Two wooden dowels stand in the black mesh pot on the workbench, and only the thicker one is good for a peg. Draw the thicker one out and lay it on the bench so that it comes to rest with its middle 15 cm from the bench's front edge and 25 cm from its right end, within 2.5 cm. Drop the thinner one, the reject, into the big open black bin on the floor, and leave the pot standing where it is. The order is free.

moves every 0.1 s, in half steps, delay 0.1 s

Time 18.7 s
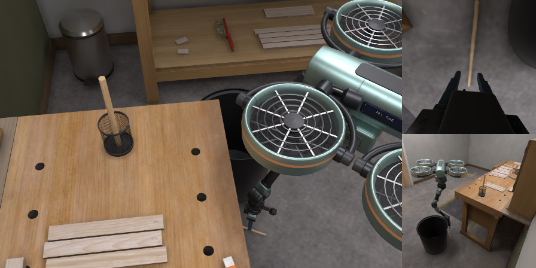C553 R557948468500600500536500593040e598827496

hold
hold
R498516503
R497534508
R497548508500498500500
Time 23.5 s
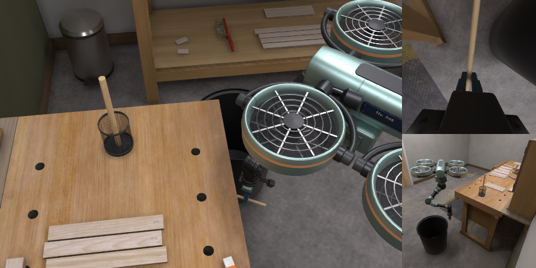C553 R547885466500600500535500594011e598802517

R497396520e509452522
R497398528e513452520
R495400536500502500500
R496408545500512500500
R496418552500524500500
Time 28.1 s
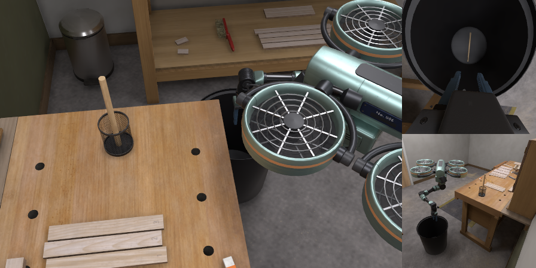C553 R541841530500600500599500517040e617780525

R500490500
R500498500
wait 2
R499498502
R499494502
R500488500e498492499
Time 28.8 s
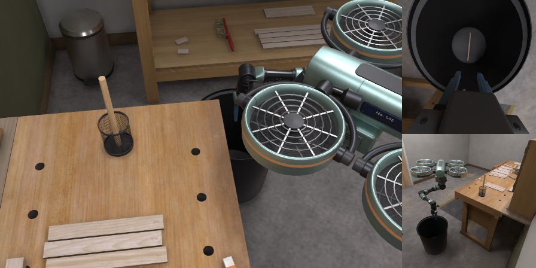C553 R541837530500600500599500517040e616778525

R500482500e498484499
R500476500e500474500
R501470498e500470500
R500462500e500464500
R500458500e500460500
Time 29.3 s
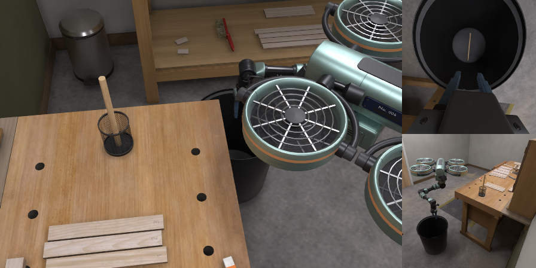C553 R541831530500600500599500517040e616773525

R500454500e500454500
R500448500e499450502
R500456500e497460500
R500462500e500462500
R500462500e500460500
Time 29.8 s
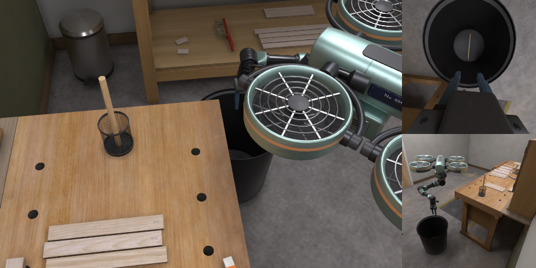C553 R541818530500600500599500517040e616761525

R500460500e500460500
R500460500e500460500
R500462500e500462500
R500464500e500464500
R500464500e500464500
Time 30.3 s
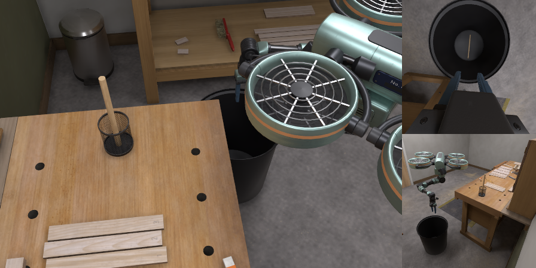C553 R541807530500600500599500517040e616750525

R500464500e500464500
R500464500e500464500
R500462500e500464500
R500466500e500464500
R500466500e500464500
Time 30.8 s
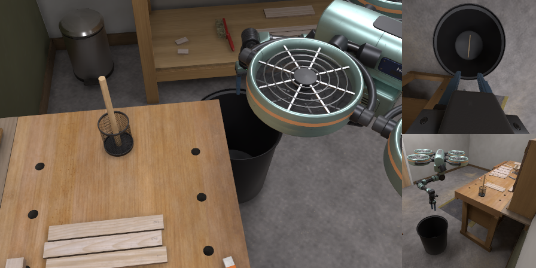C553 R541797530500600500599500517040e616739525

R500462500e500464500
R500464500e500464500
R500466500e500464500
R500464500e500464500
R500464500e500464500
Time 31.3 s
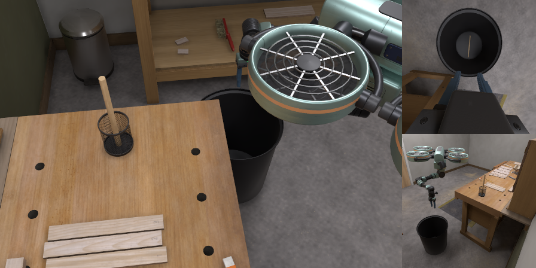C553 R541787530500600500599500517040e616729525

R500464500e500464500
R500464500e500464500
R500466500e500466500
R500468500e500468500
R500466500e500468500
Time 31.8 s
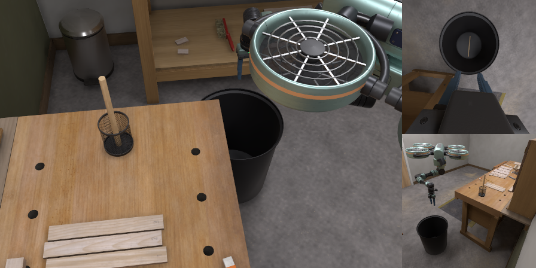C553 R541777530500600500599500517040e616719525

R500468500e500466500
R500468500e500466500
R500468500e500468500
R500466500e500468500
R500466500e500466500
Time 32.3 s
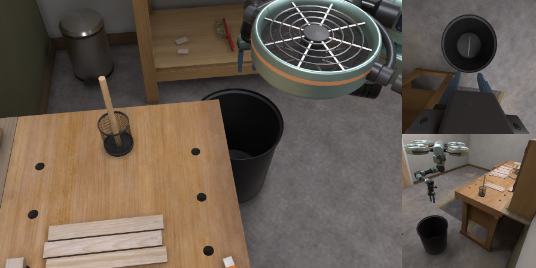C553 R541768530500600500599500517040e616710525

R500466500e500466500
R500466500e500466500
R500468500e500466500
R500468500e500468500
R500470500e500470500
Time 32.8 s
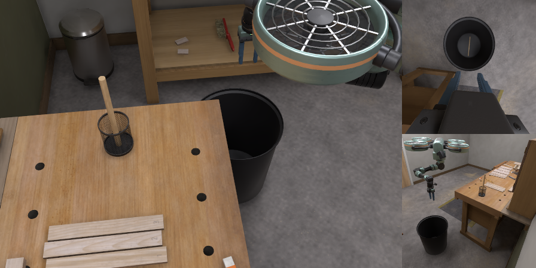C553 R541759530500600500599500517040e616701525

R500470500e500470500
R500470500e500468500
R500468500e500468500
R500466500e500468500
R500466500e500468500
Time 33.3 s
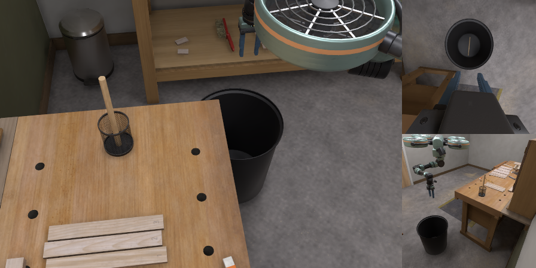C553 R541750530500600500599500517040e616692525

R500470500e500468500
R500470500e500468500
R500468500e500468500
R500470500e500470500
R500478500e498476499
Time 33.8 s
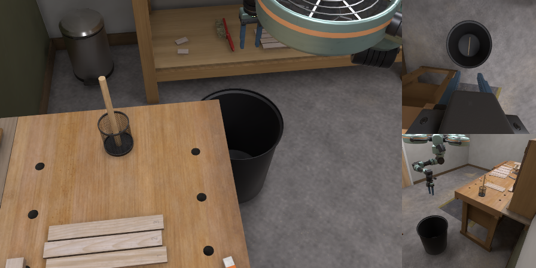C553 R541741530500600500599500517040e616683525

R500484500e498478499
R500490500
hold
hold
R500498500
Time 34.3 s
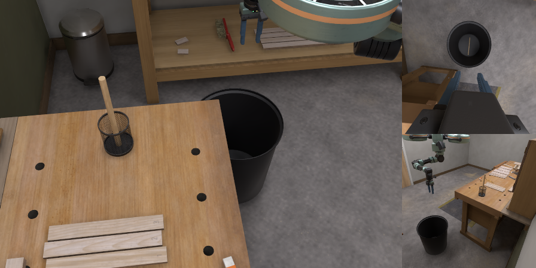C553 R541737530500600500599500517040e616679525

hold
hold
R493488490
R485474476500498500500
R473462459505492504500
R461458442511488508500
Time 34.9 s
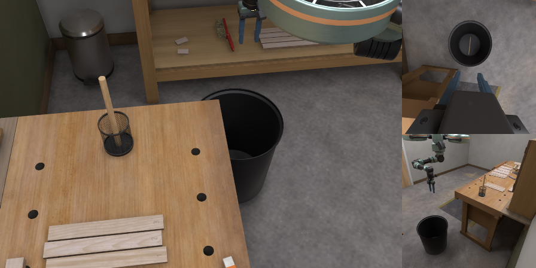C553 R539734527499600501598500518040e615678525

R452456431516484512500
R448456423517480513500
R445458418515480514500e446480502
R443462416515480514500e434480497
R444464415517480513500e426478494
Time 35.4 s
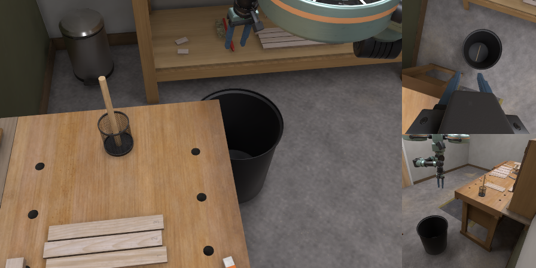C553 R525722506486598514593508535040e604671526

R444466415517480513500e420478489
R443468414516480515500
R442468415516480515500
R442470415516478512500
R442470415516478512500
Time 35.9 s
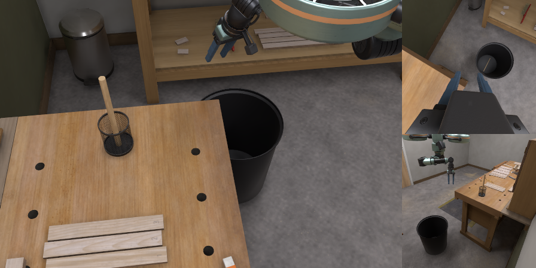C553 R510713482470592526583512554040e581664522

R440472414516480515500
R440472414516480515500e416474441
R440472414517480513500e420482437
R438474413517480513500
R437476414516480515500
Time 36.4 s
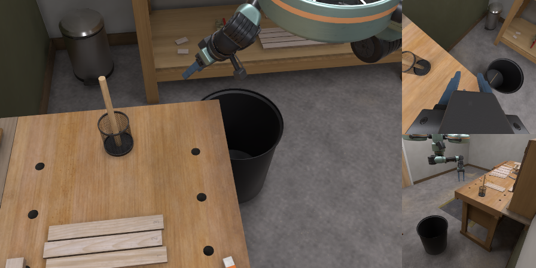C553 R493705458453582533570511571040e557656507

R437476414516478515500
R436476413516478515500
R433478413516480512500
R430482417516480512500e459496421
R429484421516480515500e467502427
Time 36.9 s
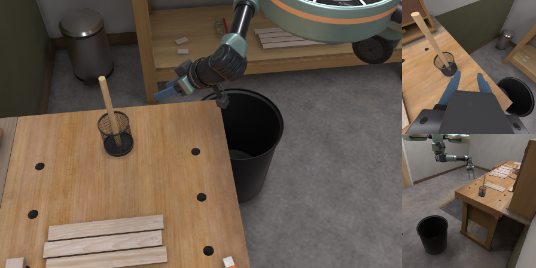C553 R475699434437569535553506584040e542650485

R431490435515480514500e476502436
R435494450512484511500e482508448
R449502471510488507500e490506470
R464508490506492505500e495506486
R482504501
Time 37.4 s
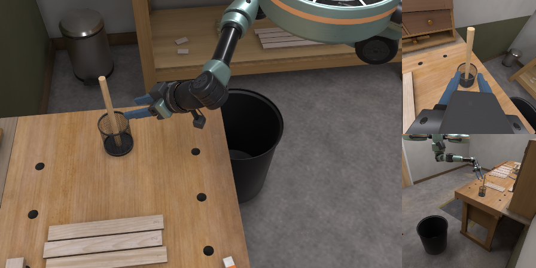C553 R459697420426558533540500592040e535651468

hold
R500500500500498500500
hold
R499502502
R490506507
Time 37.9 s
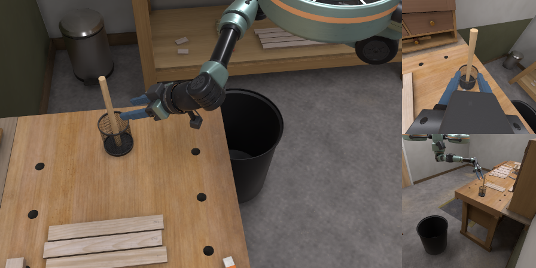C553 R457698420425558532539500592040e535651468

R477510510
R466514515
R461516518
R462516516
R467514513
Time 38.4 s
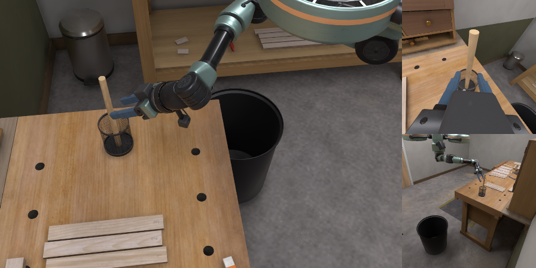C553 R449701423425558532539500592040e535654468

R476510509
R482506507
R491504506
hold
hold
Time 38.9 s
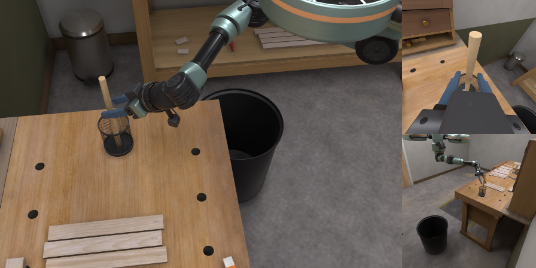C553 R444703425425558532539500592040e534656467

R500498500500500503460
hold
R500500500500500500500
hold
hold
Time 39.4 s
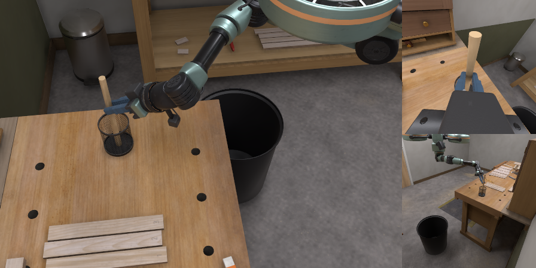C553 R444703426424557532539500592014e534656467

hold
R500498500
R500482500
R500460500
R500434500
R500414500
R500410500
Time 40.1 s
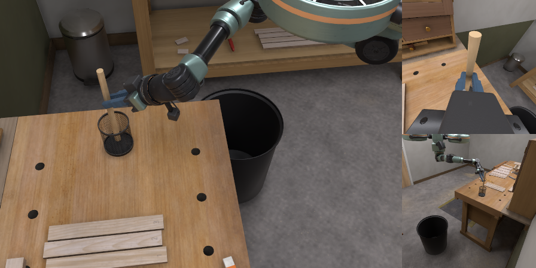C553 R444695425424557532539500592014e535652467

R500414500
R501434498
R501458498e504488498
R500480500
R499494502
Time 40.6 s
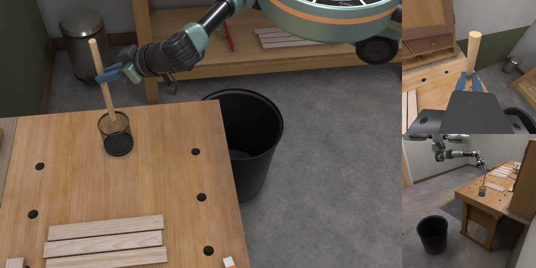C553 R444675425424557532539500592014e537643466

hold
hold
R508502496495502496500
R518504493490504493500
R530508490486508489500
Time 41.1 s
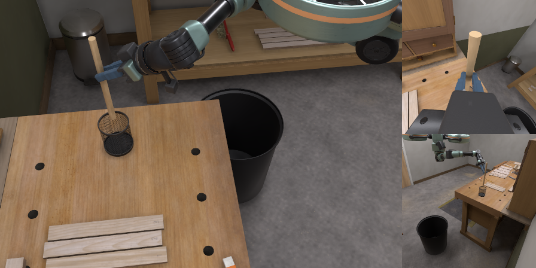C553 R445674425425558531539501592014e537643465

R540512488482512484500
R545520484479514481500
R546524482476514479500
R546530482476514479500
R545534484476516479500
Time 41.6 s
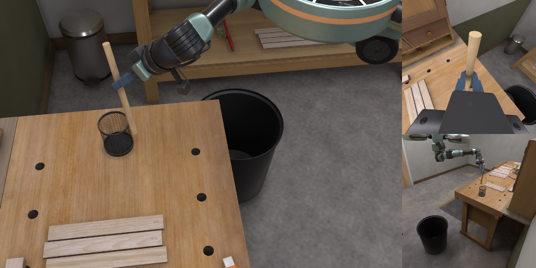C553 R455678421438574527550510586014e537643465

R542538484476516479500
R538542486473516479500
R537544485473514479500
R534544485476514479500
R531546486476516479500
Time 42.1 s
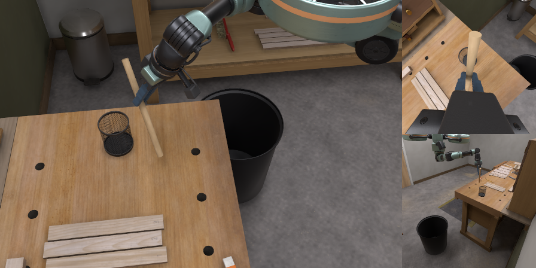C553 R467689417458590514564519574014e536648468

R528548486476516479500
R527548488473514479500e495546516
R524548488473514479500
R523548490476514479500
R521548489476514479500
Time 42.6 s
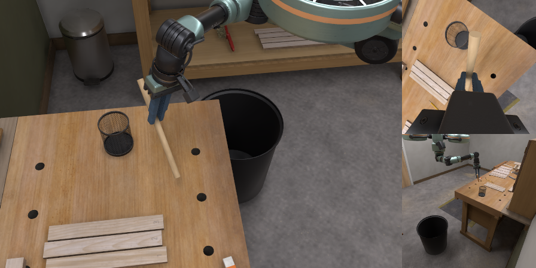C553 R475702413478597496578520559014e535659472

R520550487475516481500
R518550489475516481500
R516548489476514479500
R514548491474514478500
R512548491473514479500
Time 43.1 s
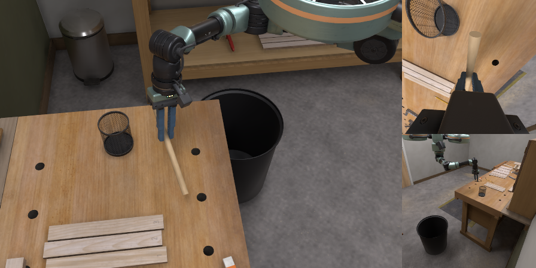C553 R480716410495597475589515542014e536672477

R510548493475516481500
R510548493476516479500
R509546492477514480500
R505540494479512484500
R504534495483510487500
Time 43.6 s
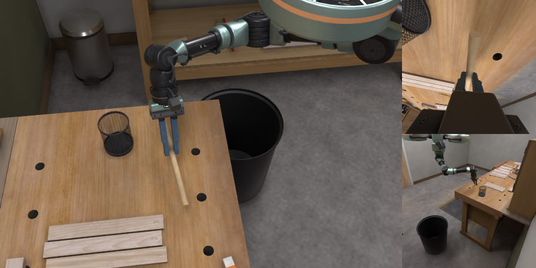C553 R483729408509587452596505527014e539685480

R504532498489506492500
R502532497495502496500
R501526498
R500520500
R500514500
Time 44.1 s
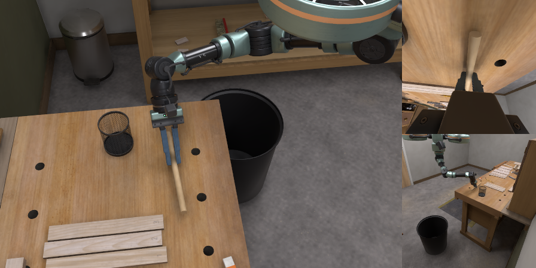C553 R484738407512582444598500521014e542692479

R500510500
R500506500
hold
hold
R500500500
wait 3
R500500500500500500510
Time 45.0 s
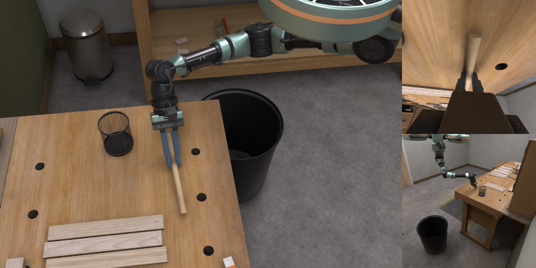C553 R484740407512582444598500522014e542693479

R500500500500500500505
hold
hold
R500500500500500500521
hold
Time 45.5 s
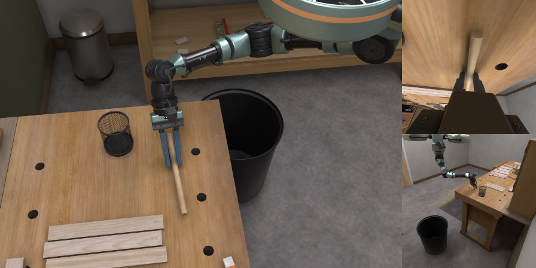C553 R484740407512582444598500522019e542693479

hold
hold
R500496500500500500540
R500486500
R499470502
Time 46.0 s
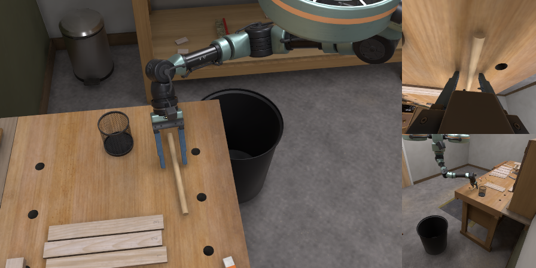C553 R484739407512582444598500521054e542693479

R499452504
R500438507
R499428512
R498426516
R497434518
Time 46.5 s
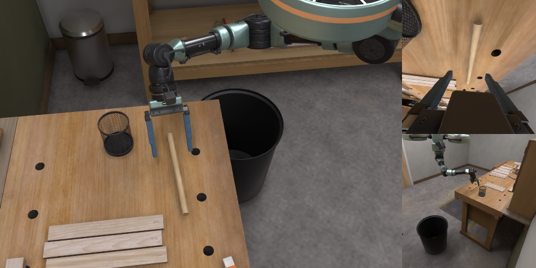C553 R484725409512582444598500521080e540686481

R495450516
R497466513
R498480509
R499490504
hold
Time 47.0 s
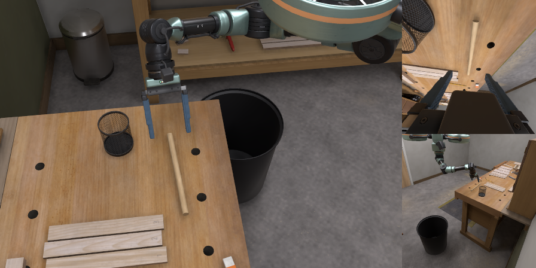C553 R483713413512582444598500521080e539679482

hold
hold
hold
hold
hold
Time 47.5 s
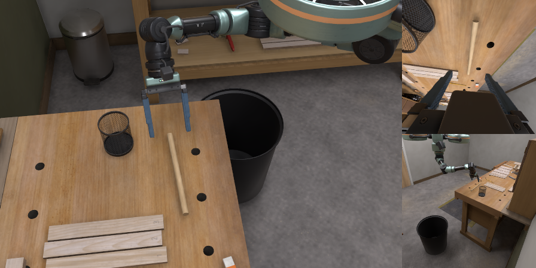C553 R483713413512582444598500522080e539679482

hold
hold
hold
hold
hold
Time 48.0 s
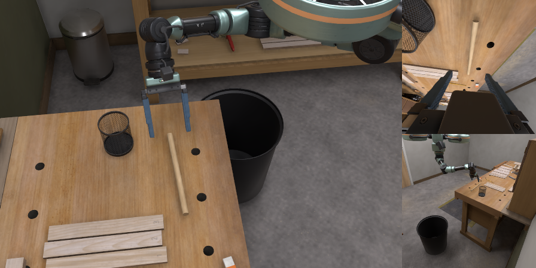C553 R483713413512582444598500522080e539679482

done
